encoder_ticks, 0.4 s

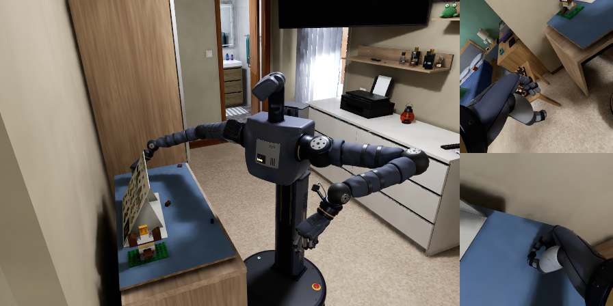R joints 128 114 -132 61 97 -41 -3, 296 -796 810, 19 18 -97, 67 -74 -1, 4, tips 18 31 125, 20 55 127, 6 45 63, -10 42 56, -22 41 51. L joints 59 100 -67 133 85 -44 6, 388 334 934, 0 0 -100, -87 50 0, 43, tips 15 -18 125, 24 -75 125, 6 -76 125, -10 -40 66, -22 -39 60. Torso joints 652. Base. Camera 1202 710 1681, -70 -60 -40, -63 77 -5
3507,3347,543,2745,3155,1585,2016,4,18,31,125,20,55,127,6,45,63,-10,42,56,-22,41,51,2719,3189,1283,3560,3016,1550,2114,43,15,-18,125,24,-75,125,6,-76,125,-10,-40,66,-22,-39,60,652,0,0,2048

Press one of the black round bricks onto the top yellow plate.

3515,3344,526,2740,3158,1594,2014,0,22,51,119,19,35,118,6,44,63,-10,42,56,-22,42,51,2719,3189,1283,3560,3016,1550,2114,42,15,-18,125,24,-75,125,6,-76,125,-10,-40,66,-21,-39,60,652,0,0,2048
